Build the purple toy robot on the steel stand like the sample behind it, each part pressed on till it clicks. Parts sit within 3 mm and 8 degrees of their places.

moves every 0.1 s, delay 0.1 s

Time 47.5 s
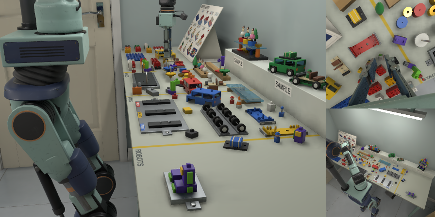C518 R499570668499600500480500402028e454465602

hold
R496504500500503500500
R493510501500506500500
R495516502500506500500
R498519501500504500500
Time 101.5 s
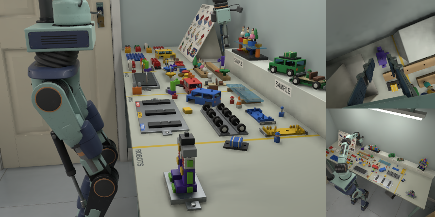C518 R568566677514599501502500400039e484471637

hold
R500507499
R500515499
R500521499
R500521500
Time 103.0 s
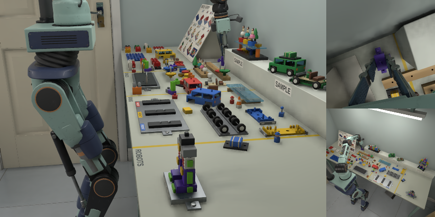C518 R568577677514599501503500400029e485477638

hold
hold
hold
R500484500
R500467500
R499450500e492473500
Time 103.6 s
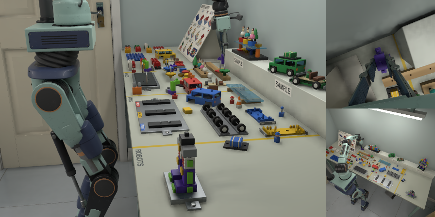C518 R568572677514599501503501400029e485475638

R499442498
R498437494500499500500
R497438488500497500500
R494442478500495501500
R492447468499492501500
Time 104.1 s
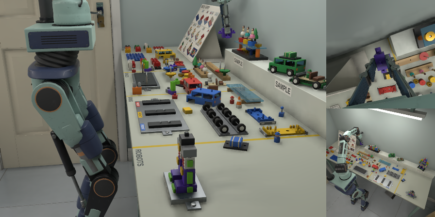C518 R567540673515599502507501400029e480456635

R489458457499490500500
R487469449499488500500
R485479442499486501500
R484488439500485501500
R484497439500485501500
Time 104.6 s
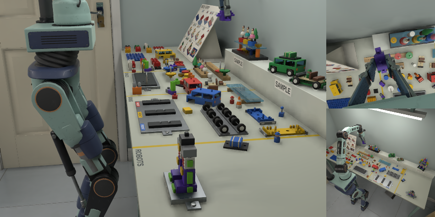C518 R560522646514599505529500404029e470431620

R484502439499485501500e488479470
R484506438499485500500e489483472
R484507439499484500500
R484507439499484501500
R484507439499485501500
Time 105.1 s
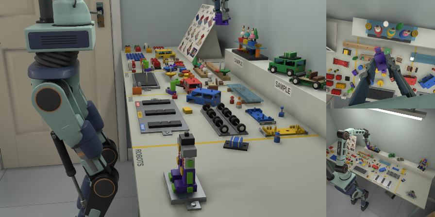C518 R552524612513599508556500417029e463419602

R483507438500485500500
R483506440500484500500
R484507440499484500500
R484508438499484501500
R484507439499484501500
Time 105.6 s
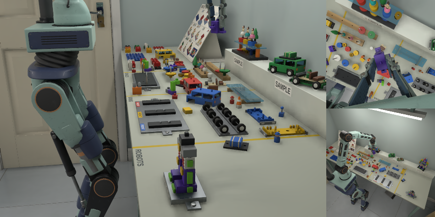C518 R543528579510599512577500437029e461415585

R484507438500484500500
R484507439500485500500
R483507438499484500500
R483507439499484500500e505508475
R484507440499485500500
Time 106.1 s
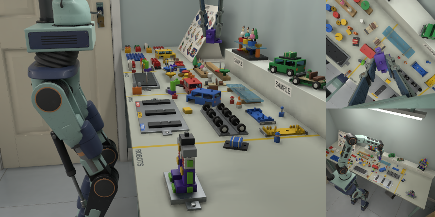C518 R534532544506599514593500463029e462418570

R484507439499485500500
R484507437500484500500
R484507438500484500500
R484508440499485500500
R483507439499486499500
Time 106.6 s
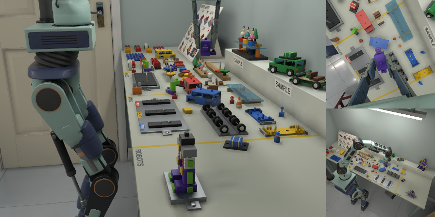C518 R526536511501599516600500491029e465425552

R483507438499487499500
R484507440500490500500
R484508439499492500500
R485508440499494500500
R486506446499496500500e500536469
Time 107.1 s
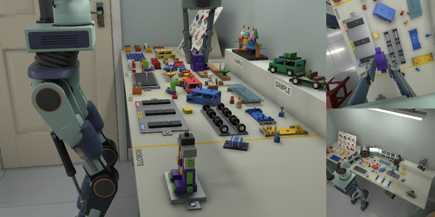C518 R517540477499599516599499512029e466440532

R489505458e500531476
R493503473e499520484
R496501486e499510491
Re500502498
hold
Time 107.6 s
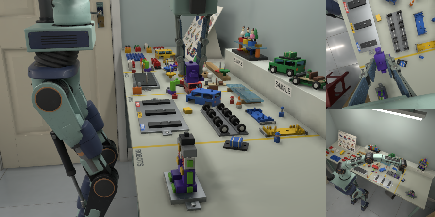C518 R513542460498599515599500514029e465454520

hold
hold
hold
B499497500
B498493500
B497488500
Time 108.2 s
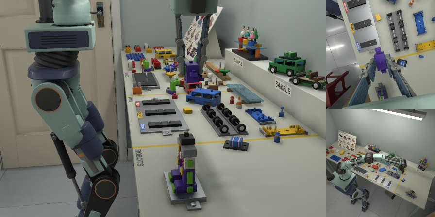C518 R513541460498599515599500514029e465454520

B496484500
B495479500
B494476500
B493472500
B492469500
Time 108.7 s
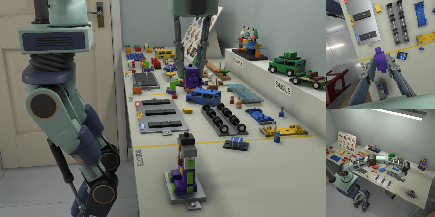C518 R512542448498599515599500514029e464454510

B492467500
B491465500
B491463500
B490463500
B491463500
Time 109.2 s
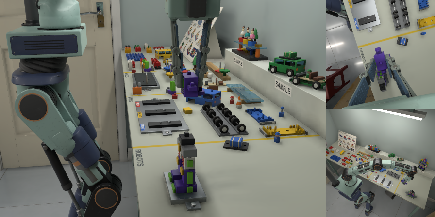C518 R510542429498599515599500514029e462454491

B491465500
B491466500
B492467500
B493470500
B493474501
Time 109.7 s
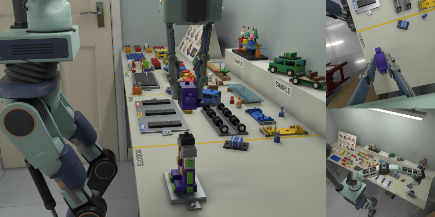C518 R508542409498599515599500514029e460454471

B494478501
B495481500
B496485499
B497490500
B499495500
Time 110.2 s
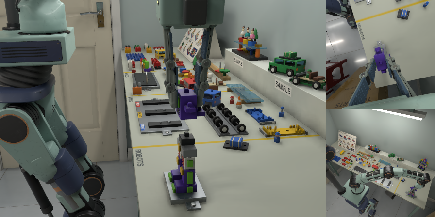C518 R507542398498599515599500514029e459454459

hold
hold
hold
hold
R500489500
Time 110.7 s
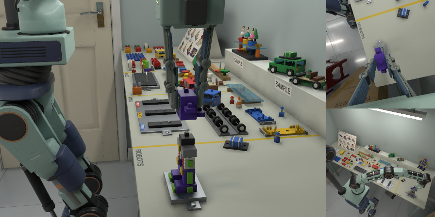C518 R507542398498599515599500514029e459454458

R500482500
R500498500
R500521500
R500528499
R500522499
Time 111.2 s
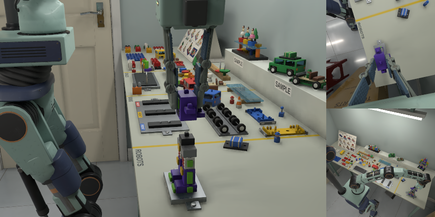C518 R507543398498599515599500514029e459454458

R500512500
R500504500
hold
hold
hold
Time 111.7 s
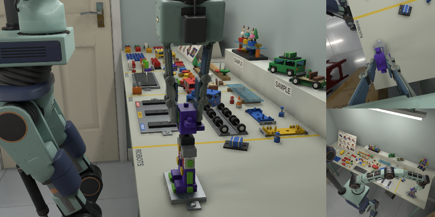C518 R507548397498599515599500514029e459456457

R500501500
R500502500
R500504500
R500505500
hold
R500502500
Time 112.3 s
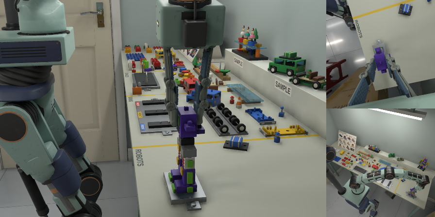C518 R507549397498599515599499514029e459457457

hold
R500500500
hold
R500501500
R500504500
R500506500
R500506500
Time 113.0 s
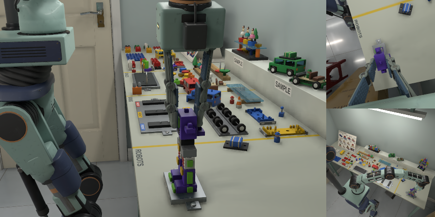C518 R507551397498599515599499514029e460457456

R500509500
R499510500
hold
hold
R500505500501500501500
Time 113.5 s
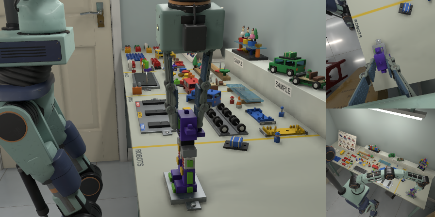C518 R507551397499599515599499514029e459458456

R500501500501500501510
R499500501
hold
hold
R501497500
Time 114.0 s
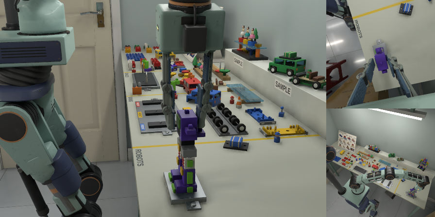C518 R506551397498599516599500514039e459458456

R501485500
R500471502500500500486
R500466513499501500500
R500471527500502500500
R500484544500504500500
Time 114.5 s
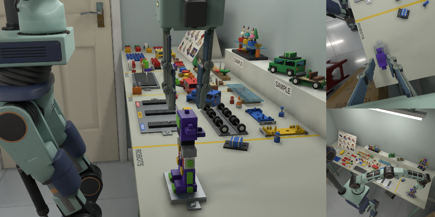C518 R507541400498599515599500513033e458451459

R501498557499507500500
R501504563499510500500e497459543
R500506564499513500500
R500507564499515501500
R500507564499515501500
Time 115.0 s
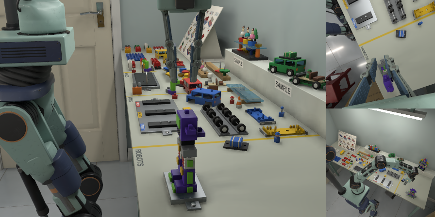C518 R507538430501599513600499498025e455428480

R500507564499516501500
R500507563499516501500
R501507564499516501500
R501507564499515501500
R500507562499515501500
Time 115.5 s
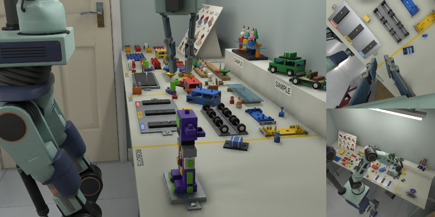C518 R507542465504600508595499468025e451416500

R500507563499516502500
R501507564499516502500
R501507565499516501500
R501507563499516501500
R501506564499517502500e501500533
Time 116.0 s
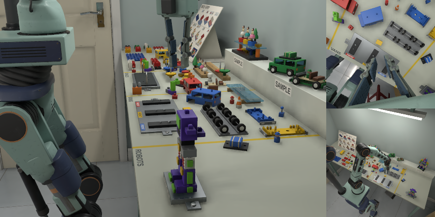C518 R506546500503600504581500442025e448412517

R501507564499517502500e502502534
R501507564500516501500e502504532
R500508563500514501500
R501510563500512501500
R501520557500509501500
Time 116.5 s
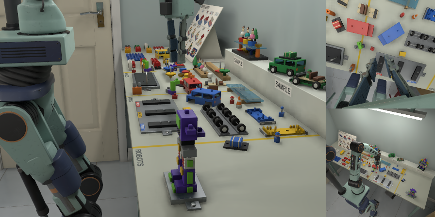C518 R506550535501600500560500420025e448413535

R500530545500506501500
R500531526
R501524509501501500500
R500514501
R500504499
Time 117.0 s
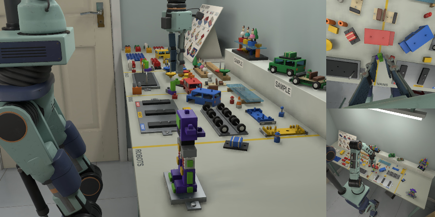C518 R506563555499600499552500415025e457422548

hold
hold
R498510500
R497519500500501500500
R497519500
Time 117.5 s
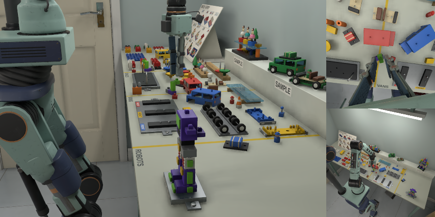C518 R506566554500600500552500415025e458423548

R499514500
R500508500
hold
hold
R500499500500500500482
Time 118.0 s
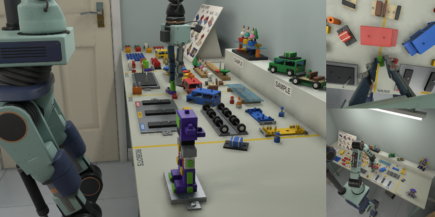C518 R505573554499600500551500414025e462426549

hold
hold
hold
hold
hold
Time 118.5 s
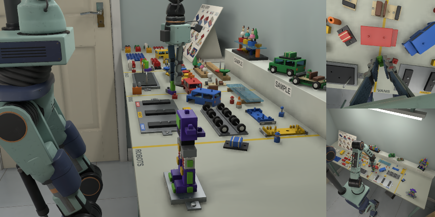C518 R505572554499600500551500414016e462426549

hold
hold
R500484500
R500467498
R500454489500499500500
R500452478500498500500
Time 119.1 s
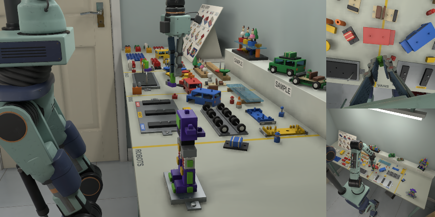C518 R505563554500600500551500414015e458422547

R500461460500496500500
R500477445500493501500
R501486437500490501500
R500490435499488501500
R500491435499486500500e499497478
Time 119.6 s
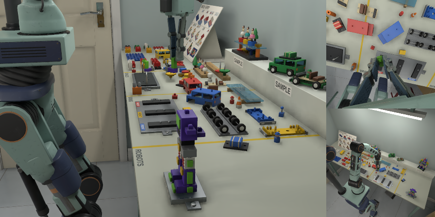C518 R506547527499600501562501422015e447412532

R500491436499486500500
R500491436499485500500
R501491436499485500500
R500491436499485500500
R500491437499485500500
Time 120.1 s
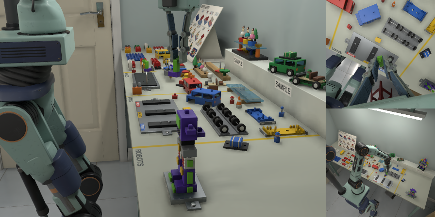C518 R506542492500600501581501442015e448412519

R501490437499485499500
R501491436499485500500
R500491437500485500500
R500491436500485500500
R500491436499485499500
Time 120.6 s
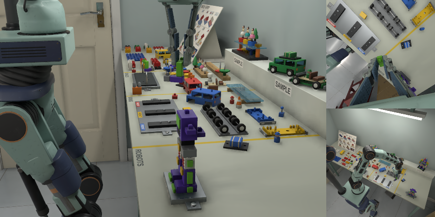C518 R507536457500600501594501467015e451415503

R501490436499485499500e509516470
R501490436499485500500
R501491435499485500500
R500491436499486499500
R500492437499486499500
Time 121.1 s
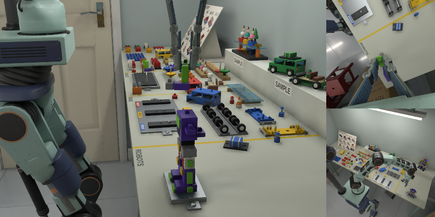C518 R508531421500600501600501495015e456426485

R500496436499488500500
R501505438500491500500
R501521449499494499500
R501536465499496499500
R502535483
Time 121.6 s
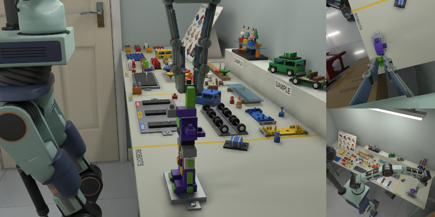C518 R508536390500600502599500513015e458448462

R502528494
R502514500
hold
hold
hold
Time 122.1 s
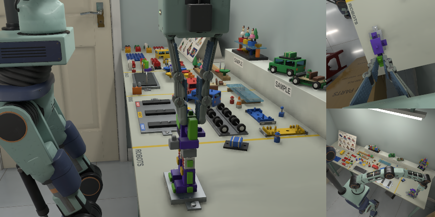C518 R508545387500600501599500514015e460456457

R500500501
R500500503
R500500505
R500501504500501500500
R500503502
R500506500
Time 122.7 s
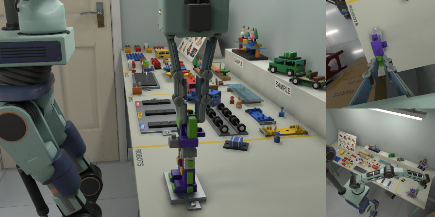C518 R508546389500600501599500513015e460454458

R500506500
R500504500
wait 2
R500503501
hold
R500504501
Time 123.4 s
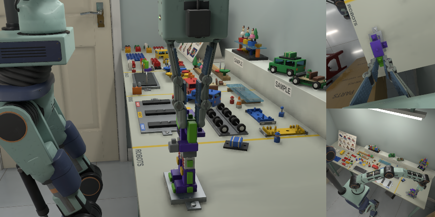C518 R508547389500600500599500513015e460454458

hold
R500504501
hold
R500502500
R500504500
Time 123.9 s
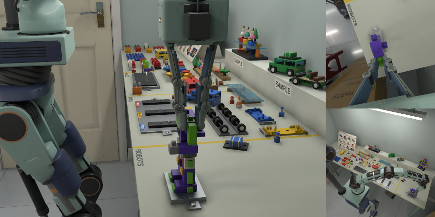C518 R508548389500600501599500513015e460455458

R499505501
R499506501
R500508500
R500508501
R500509501
